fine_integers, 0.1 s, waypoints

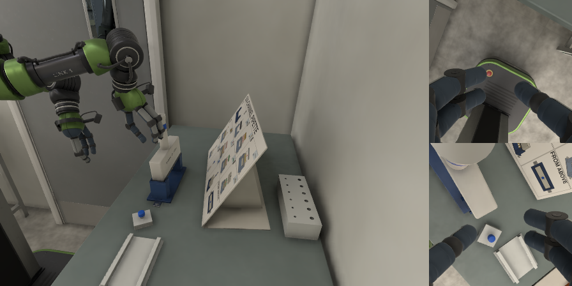R 599 76 223, 38 -2 -93, 86 -38 36, 44, tips 0 -31 145, 12 30 147, -12 30 146. L 365 111 120, 11 12 -99, 37 -93 -8, 26, tips 0 22 145, 12 -21 147, -12 -21 147. Base. Camera 862 -497 533, -12 87 -47, 99 14 2
59892,7556,22270,23870,16011,4470,4413,0,-3115,14529,1151,3015,14652,-1152,3001,14643,36481,11059,11956,-29796,-5675,-1937,2618,0,2197,14507,1151,-2141,14686,-1152,-2121,14673,0,0,0

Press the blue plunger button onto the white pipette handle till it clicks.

59643,3422,21469,26274,11326,5673,4416,0,-3062,14535,1152,3064,14642,-1152,3047,14616,36422,11037,11981,-29777,-5671,-1953,2648,0,2179,14511,1151,-2205,14668,-1152,-2176,14691,50,22,0
